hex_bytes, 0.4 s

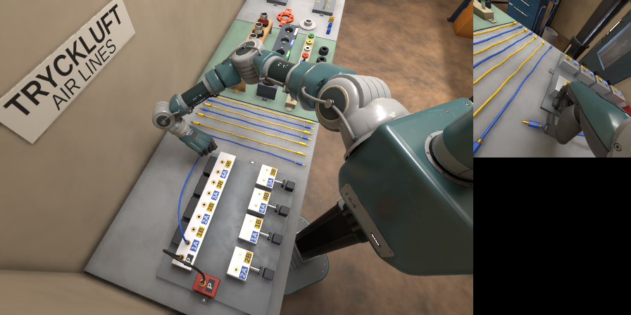R -112 766 461, 6 99 9, 93 -2 -37, 7, tips 17 31 107, 18 63 108, 6 44 74, -9 41 66, -21 39 59. Base. Camera 821, 1 88 48, 100 -2 0

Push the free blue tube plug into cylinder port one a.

72F6BE9318BA829697EC4800800800800800800800800800800800800800800800800800800
